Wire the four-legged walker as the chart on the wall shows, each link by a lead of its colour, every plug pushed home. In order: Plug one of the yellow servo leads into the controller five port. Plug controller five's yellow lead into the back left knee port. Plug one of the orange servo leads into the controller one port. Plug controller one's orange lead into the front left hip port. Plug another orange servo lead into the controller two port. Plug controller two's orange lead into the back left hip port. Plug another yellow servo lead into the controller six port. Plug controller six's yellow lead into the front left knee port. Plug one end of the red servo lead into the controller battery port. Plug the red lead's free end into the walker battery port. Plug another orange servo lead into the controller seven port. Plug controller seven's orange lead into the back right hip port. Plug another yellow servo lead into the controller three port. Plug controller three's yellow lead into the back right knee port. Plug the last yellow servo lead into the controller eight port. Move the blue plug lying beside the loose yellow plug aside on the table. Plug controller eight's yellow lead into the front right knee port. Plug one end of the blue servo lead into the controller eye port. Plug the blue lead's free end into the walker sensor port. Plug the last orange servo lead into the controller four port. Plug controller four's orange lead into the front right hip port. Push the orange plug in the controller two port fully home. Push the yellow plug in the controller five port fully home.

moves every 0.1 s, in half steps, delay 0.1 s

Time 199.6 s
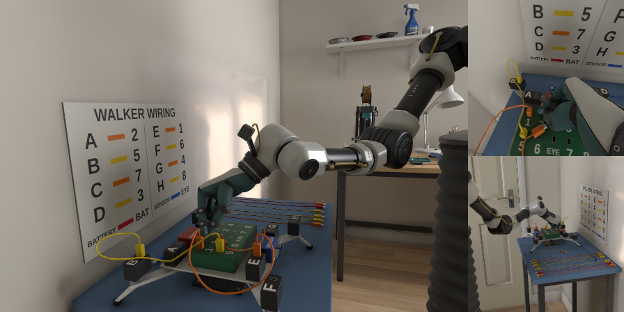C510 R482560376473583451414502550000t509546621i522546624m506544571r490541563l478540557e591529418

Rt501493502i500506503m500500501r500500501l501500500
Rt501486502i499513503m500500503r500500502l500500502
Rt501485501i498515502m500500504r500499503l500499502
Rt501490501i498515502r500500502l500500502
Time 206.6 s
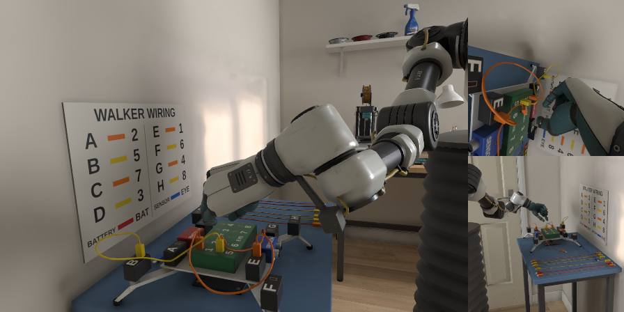C510 R491550365480566573405506469010t515529625i515565625m506544574r490540566l478539560e585515388

hold
hold
R499520509499502498500
R494544519500504494500
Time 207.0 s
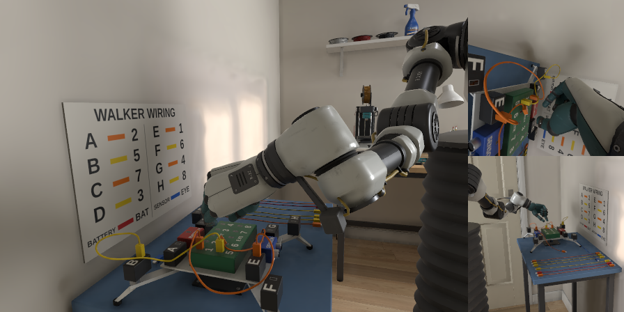C510 R491551366480566573405506468010t515529625i515565625m506544574r490540566l478539560e585516389

R494550521
R498536513
R501528508
R502518506
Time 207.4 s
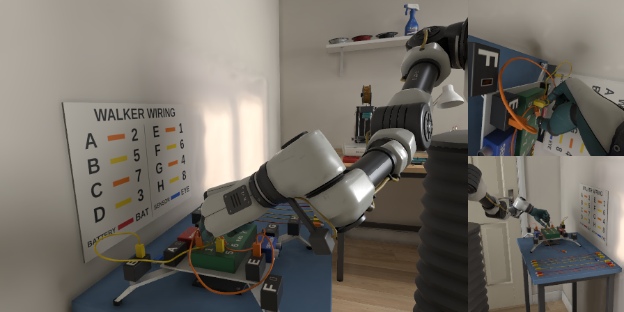C510 R490560369483566573405509470010t515529625i515565625m506544574r490540566l478539560e583515390

Ri499499500
hold
hold
R503498501499500498500i500499500
hold
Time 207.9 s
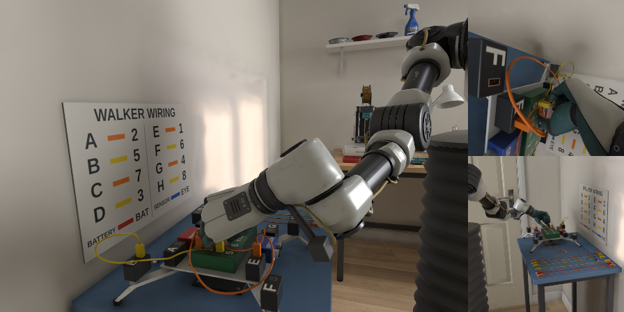C510 R490562369483566573405509470010t515529625i515564625m506544574r490540566l478539560e583515390

hold
hold
Rt500506500i500495500
Ri501495500
Rt500506500i501494500
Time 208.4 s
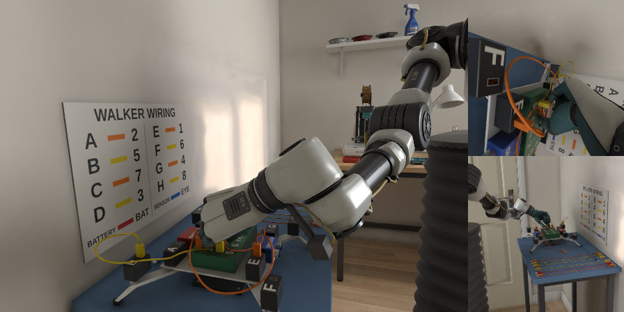C510 R490562369483567573405509470005t515533625i515562626m506544574r490540566l478539560e582515390

R504498501t500506500i501493500
Rt501504499i501495499
R504498501t501512496i502487496m500500498r500500498l501500499
Rt502518494i503481493m500500497r500500497l501500497
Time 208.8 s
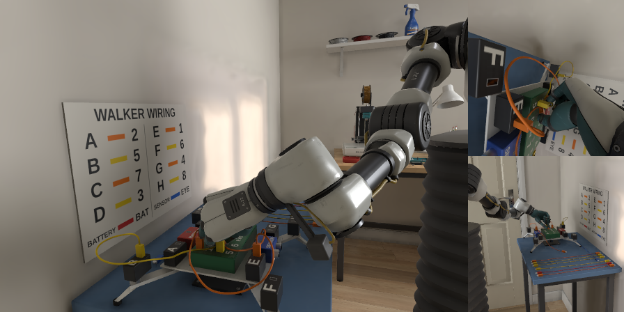C510 R490562369483567573405509470002t515535625i515560626m506544574r490540566l479539559e582515390

Rt502520494i504480493m500500497r500500497
Rm500500497r500500497l501500497
Ri503480493m500500497r500500497
Rt502518493m500500497r500500497l500500498
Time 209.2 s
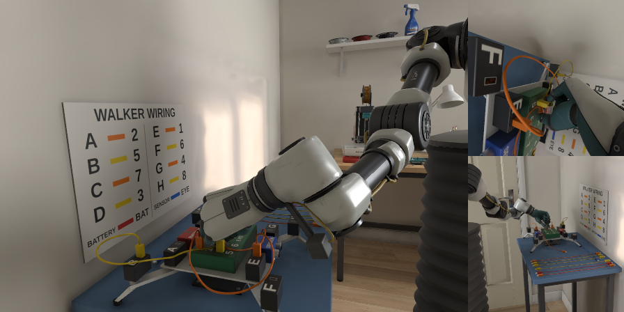C510 R489561370483566573405509470000t515537625i517560627m506544570r490540562l479539556e582515390

Rt502519493m500500497r500500497l500500498
R504498499
R504496499m500500497r500501497l500501498
R506486498
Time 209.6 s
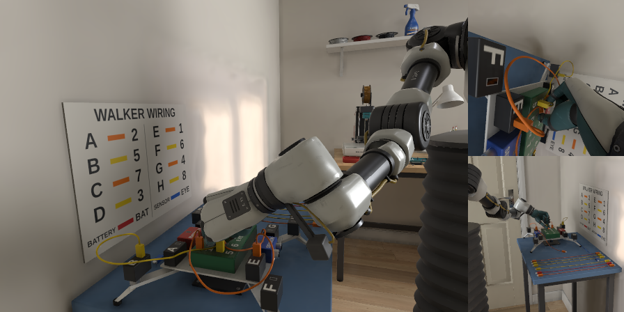C510 R490562369483566573405509470000t514537625i515559626m507544566r490540559l479539553e582515390

R506476500498500501500m500500497l500501498
R507470502487506504500t502516495i503482494m500501498r500501499l500501499
R508472504475510508500t501511497i502487496m500501498l500501499
R508476506468514510500t501510497i502488496r500502499
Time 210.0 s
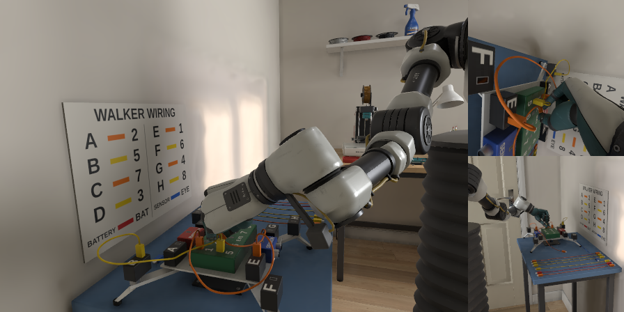C510 R490558369484570569404506472000t515542624i516553625m507545563r490541557l478541552e584517391

R508482506466514513500t501506498i501493498
R506484506468514512500t501508497i501491497
R503490503480508509500t502510496i502489496r499501500
Rt501512496i502488495l500501500
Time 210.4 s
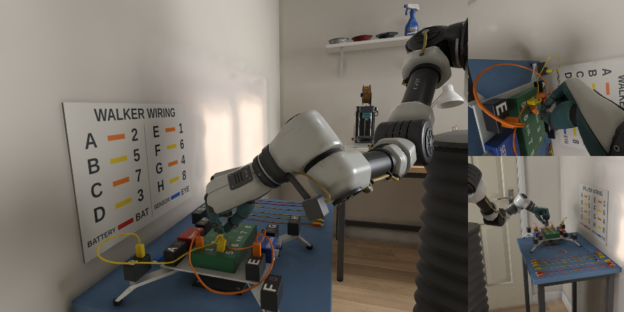C510 R491556370483583552402492481000t515542623i517552625m507545563r490543556l478541551e588524395

R502496499t502513495i503486494
Ri503487494r500500499
Rt501503499i500496499m500501498r500501498l500501498
Rt500500499i498499499m500500501r500499500l501499500
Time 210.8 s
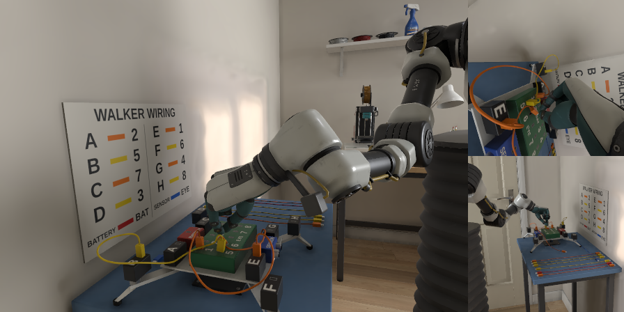C510 R491556370483584552402492481000t515543623i519552625m507545562r490543556l478542551e588524395

Ri499499499m500499503r500499502l501499502
Rm500499505r500499504l501498503
Rm500499504r500499503l501499503
Rr500499502
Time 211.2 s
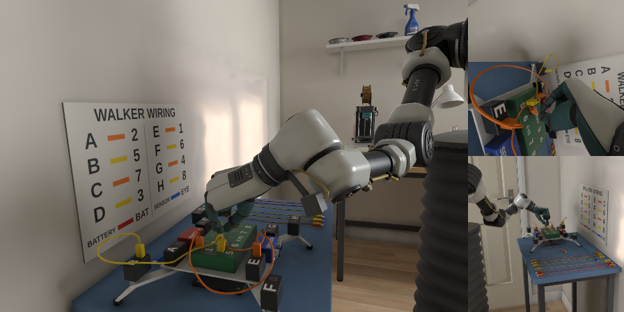C510 R491556370483584552402492481000t515541623i517553625m507544566r490542558l478541553e588524395

Rt500498501i499500501m500500506r500499504l500499504
Rt500487501i498512501m499500506r500499504
Rt500488501m499500506
Rm500500502r500500502l500500502
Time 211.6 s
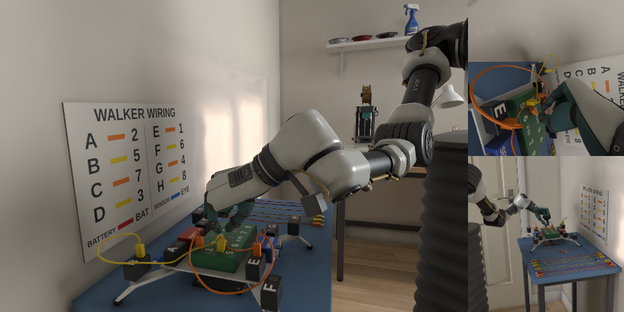C510 R491556370483584552402492481003t515534624i516559626m506544572r490541563l478539557e588524395

Rm500500501r500500502
Rr500500502l501500502
Rr500500502
R502496499504496499500
R501498497511492496500t500501500
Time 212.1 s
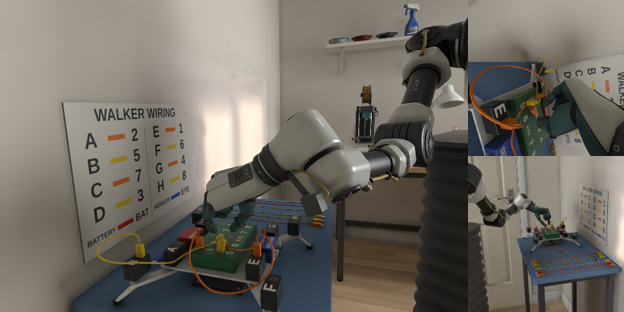C510 R491556370483584552402492481011t515529624i515565626m506544574r490541565l479539559e588524395

R501498496517488494500
R503498495520486496500
R503498497518484496500
R503500497517484494500
